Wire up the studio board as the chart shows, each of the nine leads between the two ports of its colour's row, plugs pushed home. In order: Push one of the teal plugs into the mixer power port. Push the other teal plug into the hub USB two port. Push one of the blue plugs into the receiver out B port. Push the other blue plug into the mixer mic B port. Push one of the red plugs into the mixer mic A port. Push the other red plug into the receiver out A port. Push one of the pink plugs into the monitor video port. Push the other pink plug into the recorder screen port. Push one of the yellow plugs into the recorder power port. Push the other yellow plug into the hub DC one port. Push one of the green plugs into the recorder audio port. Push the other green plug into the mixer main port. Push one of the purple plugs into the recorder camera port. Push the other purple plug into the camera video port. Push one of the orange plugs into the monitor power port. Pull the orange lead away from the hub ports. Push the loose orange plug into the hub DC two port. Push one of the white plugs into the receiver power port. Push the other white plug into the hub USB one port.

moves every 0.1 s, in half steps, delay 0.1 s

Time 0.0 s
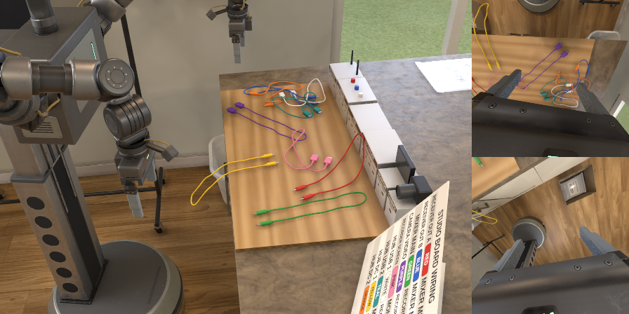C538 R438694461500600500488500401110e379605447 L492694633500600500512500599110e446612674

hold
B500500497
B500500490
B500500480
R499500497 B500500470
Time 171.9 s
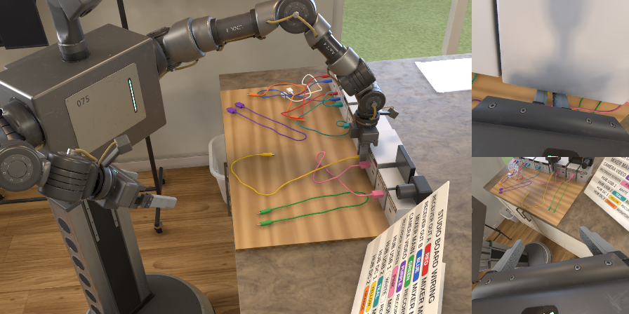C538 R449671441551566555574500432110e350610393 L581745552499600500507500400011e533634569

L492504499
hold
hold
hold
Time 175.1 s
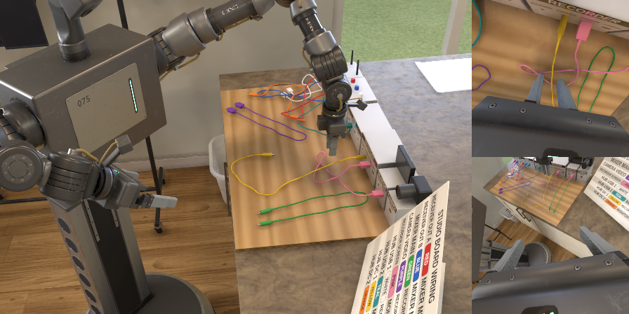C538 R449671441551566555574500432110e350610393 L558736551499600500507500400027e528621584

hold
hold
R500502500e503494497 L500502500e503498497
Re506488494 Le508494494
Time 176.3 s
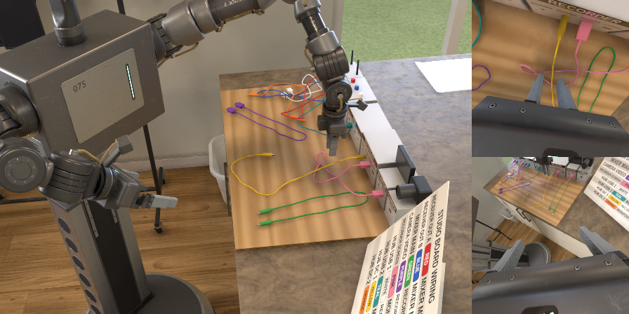C538 R449671441551566555574500432110e353604390 L558736551499600500507500400027e531618582

hold
hold
L500494500
L498488499
L490486503
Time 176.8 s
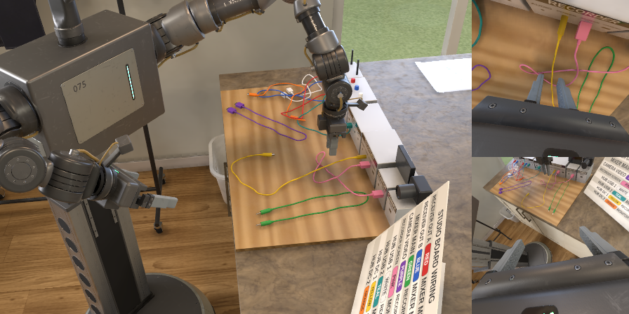C538 R449671441551566555574500432110e353604390 L558735551499600500507500400027e530617582

L477486511500502500500
L454490522500504500500
L427496533500506500500
L399498545500508500500
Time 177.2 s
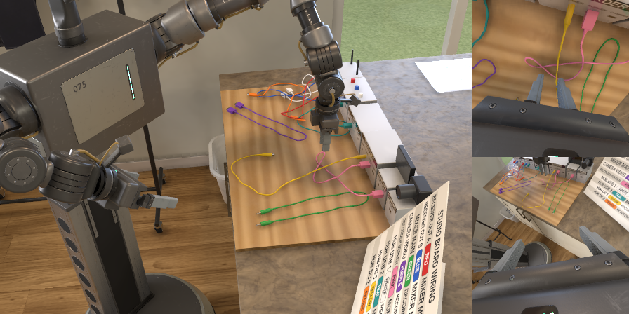C538 R450671441551566555574500432110e353604390 L549733555499600500505500400027e528614588

L380500553500510500500
L372502557500510500500
L376504556500510500500
L392514547500510500500
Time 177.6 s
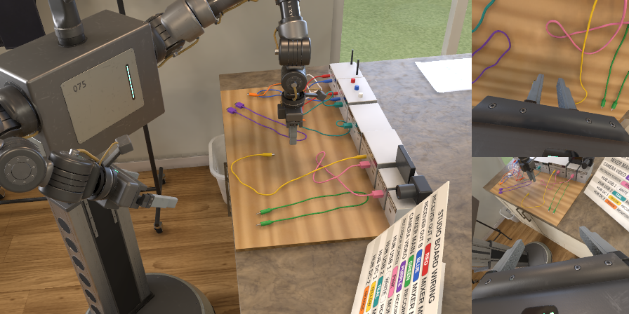C538 R449671442551566555574500432110e353604390 L524733566500600500498500400027e525613602

R500500500 L413528537502508501500
L442540526502504501500
L469544515
L487534506
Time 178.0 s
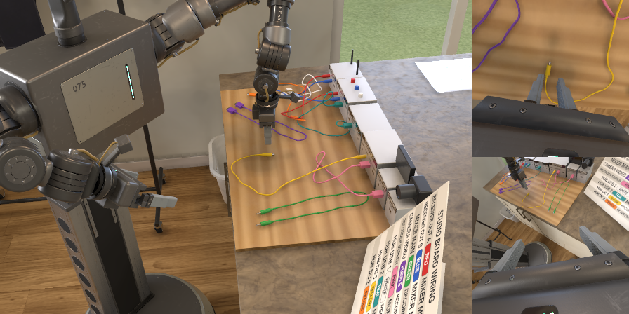C538 R449671441551566555574500432110e353604390 L511741572500600500494500400027e527620604

L495522502
L498510499
hold
hold
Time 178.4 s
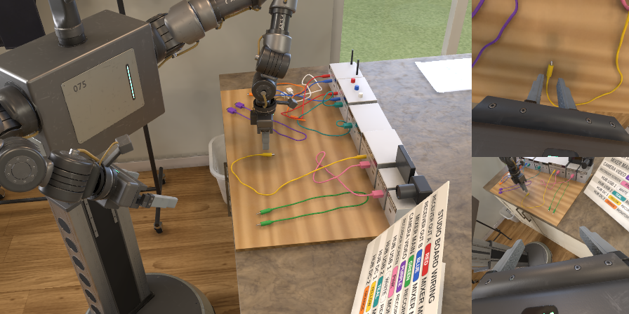C538 R449671442551566555574500432110e353604390 L510743572500600500494500400027e528623604

hold
L501504503
L501510503
L501518503500498500500
L501524503
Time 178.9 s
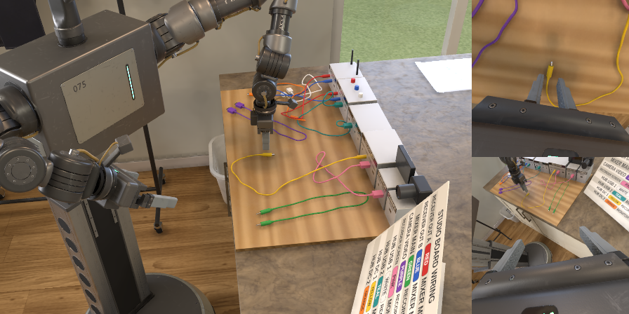C538 R449671442551566555574500432110e353604390 L510745572500600500494500400027e528625604

L501532503500498500500
L500536500
L500534500
L499526502
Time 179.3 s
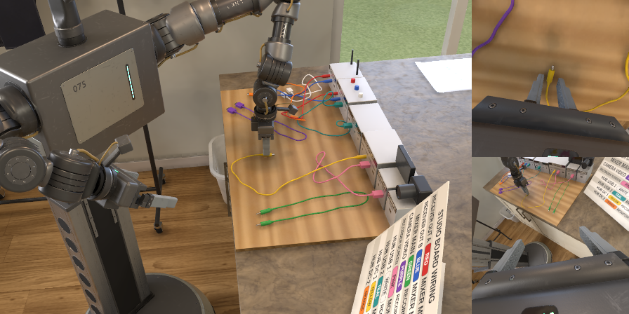C538 R449671441551566555574500432110e353604390 L510752572500600501495501400027e530631602

L500516500
L498508499500500500494
hold
hold
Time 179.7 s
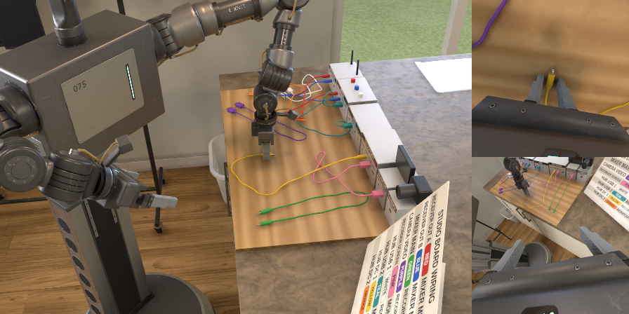C538 R449671442551566555574500432110e353604390 L510755572500600501495501400027e531633601

hold
L500500500500500500494
hold
L499500502500500500495
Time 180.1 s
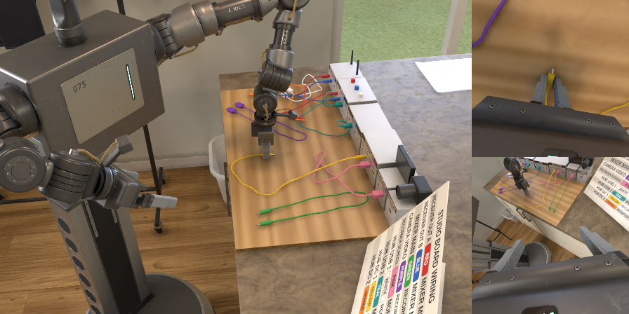C538 R449671441551566555574500432110e353604390 L510755572500600501495501400015e531633601

hold
L500500500500500500497
hold
L500500500500500500497
L500500500500500500497
L500498500500500500497
L500490500500500500497
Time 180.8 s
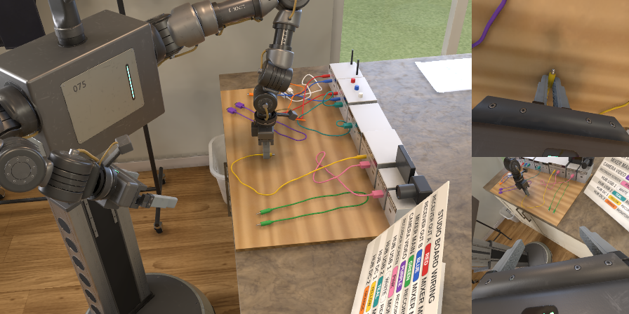C538 R449671441551566555574500432110e353604390 L510755572500600501495501400011e531633601

L502476501500500500497
L508452503498498499497
L518432504498498499497
L543422509500498500497
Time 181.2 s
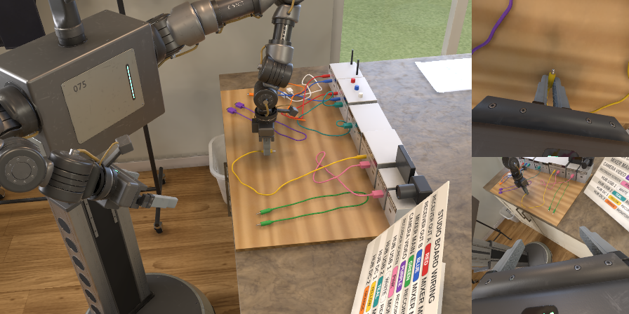C538 R450671441551566555574500432110e353604390 L512748573500600500496500400011e527625606

L571424515502496501497
L602442519502494501497
L623464524501492498497
L632484528501492498497
